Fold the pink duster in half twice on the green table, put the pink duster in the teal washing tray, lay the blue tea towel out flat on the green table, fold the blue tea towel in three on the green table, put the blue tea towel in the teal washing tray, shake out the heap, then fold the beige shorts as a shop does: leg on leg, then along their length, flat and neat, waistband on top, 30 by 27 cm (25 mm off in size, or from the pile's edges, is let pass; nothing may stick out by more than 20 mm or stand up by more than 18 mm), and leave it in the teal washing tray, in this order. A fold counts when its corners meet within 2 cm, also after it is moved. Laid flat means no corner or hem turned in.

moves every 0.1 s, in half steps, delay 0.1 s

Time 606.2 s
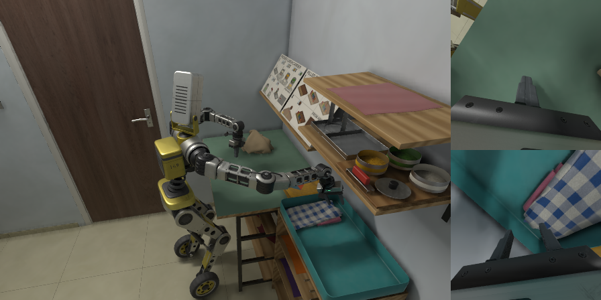C532 R629739486542591495420540544054e536687471 L507742606490599490569514571000e460687661

R501506513519532503500
R503508512519532503500
R503508512519532503505
R503510512517532504500
R503512512517532504500
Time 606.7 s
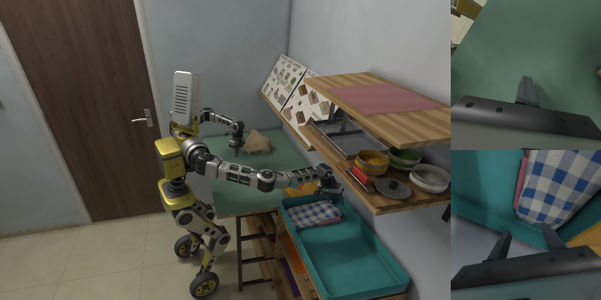C532 R630741490539592499437528573062e538688475 L507742606490599490569514571000e460687661

R503514512517532504500
R503514512517532504505
R503514512517532504500
R505514511517532504500
R504514509516528502500
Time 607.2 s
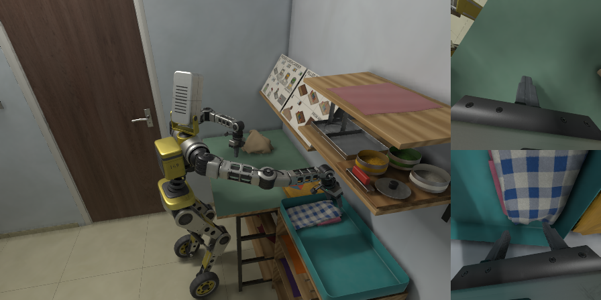C532 R631744493536593502462512592067e539689481 L507742606490599490569514571000e460687661

R504512509513524501503
R502510506510520502500
R502508506507514501500
R501504502504508500500
hold
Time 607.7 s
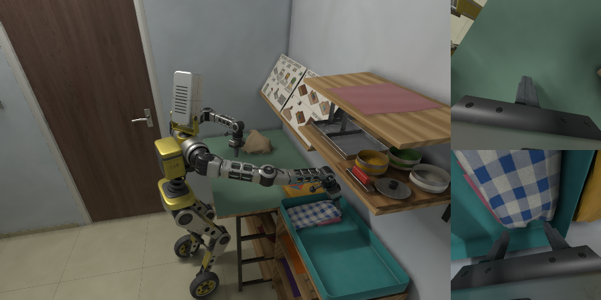C532 R632747495536593505483501598070e540690487 L507742606490599490569514571000e460687661

R500500500
hold
hold
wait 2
R502498499
hold
